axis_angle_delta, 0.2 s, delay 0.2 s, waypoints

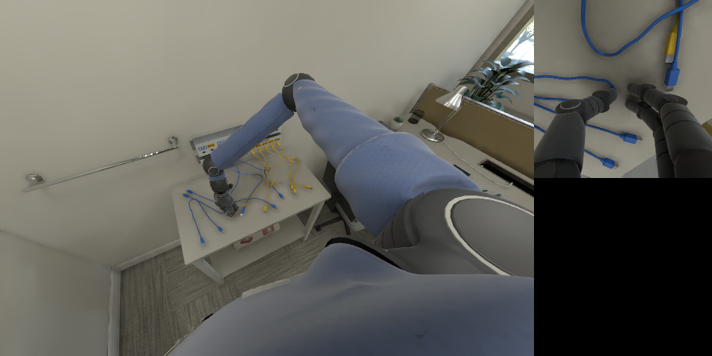R 658 -61 23, 1 1 -100, -80 -60 -1, 13, tips 0 -21 178, 15 15 178, -15 14 178. Base. Head -27 51. Camera 126 -39 921, 56 -28 -78, -45 -89 0

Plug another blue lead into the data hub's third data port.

position: -4.3 -1.8 -0.2; rotation: -0.48 0.83 -0.28 1.1; gripper: 1.0; thumb: 0.0 0.4 -0.1; index: 0.0 0.0 0.0; middle: 0.0 0.1 0.0
base: 0.0 0.0 0.0
head: 0.8 -0.1
